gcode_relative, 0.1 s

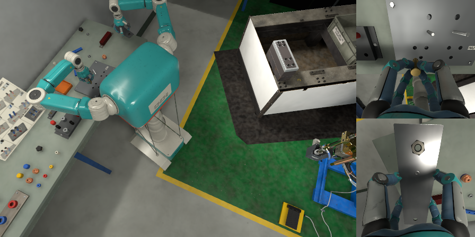R 497 -300 140, -1 0 -100, 72 70 -1, 53, tips 0 -35 123, 34 0 122, 0 32 122, -31 0 122. L 393 145 125, -1 -1 -100, 86 -51 0, 14, tips 0 13 122, 13 0 121, 0 -15 122, -15 0 122. Base. Camera -574 389 1298, 25 -30 -92, -79 -62 -1

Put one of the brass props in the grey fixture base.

T1 G91 G1 X0.0 Y0.0 Z0.4 A0.0 B0.0 C0.0 S37.8
T2 G91 G1 X8.0 Y-23.2 Z-2.3 A0.0 B0.0 C0.0 S0.2
